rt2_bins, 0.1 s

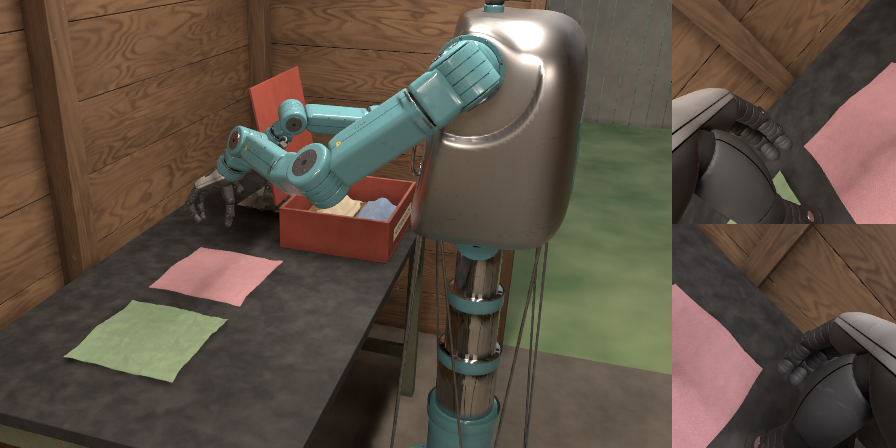R 596 -92 1004, 0 0 -100, 100 8 0, 58, tips 15 10 124, 21 83 125, 4 83 125. L 593 109 1004, 1 0 -100, -100 6 -1, 57, tips 15 -11 125, 21 -83 126, 4 -83 125. Base. Camera -166 1384 1618, 31 -86 -39, -94 -35 1

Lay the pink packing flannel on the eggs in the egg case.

0 128 128 120 128 128 128 100 128 128 128 128 128 128 128 128 128 128 128 119 128 128 128 101 128 128 128 128 128 128 128 128 128 128 128 128
